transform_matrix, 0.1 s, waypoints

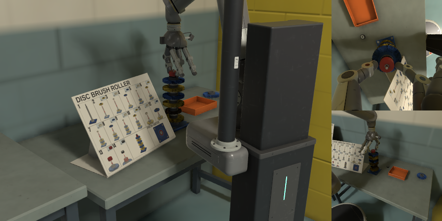R 539 0 263, 0 0 -100, -100 0 0, 46, tips 0 -36 176, 30 124 157, 0 33 178, -30 125 157. Base. Camera -873 792 651, 83 -44 -34, -47 -88 0
matrix: -0.003 -1.000 0.002 0.539 -1.000 0.003 0.000 0.000 0.000 -0.002 -1.000 0.263; gripper: 0.046; thumb: 0.000 -0.036 0.176; index: 0.030 0.124 0.157; middle: 0.000 0.033 0.178; ring: -0.030 0.125 0.157
base: 0.000 0.000 0.000

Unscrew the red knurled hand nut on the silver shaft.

matrix: -0.020 -1.000 0.002 0.539 -1.000 0.020 0.000 -0.001 0.000 -0.002 -1.000 0.262
